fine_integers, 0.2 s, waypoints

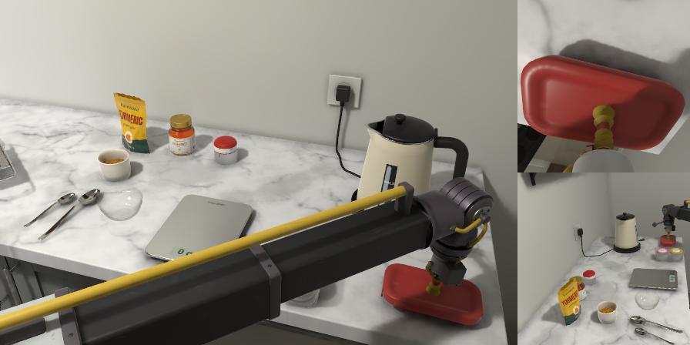R 32 -912 943, 3 5 -100, -29 -95 -6, 0. Camera -372 -346 1589, 75 -39 -54, -47 -88 0
3185,-91213,94273,-30526,4610,-336,0

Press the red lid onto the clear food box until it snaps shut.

3321,-91171,98966,-30588,4755,-296,0
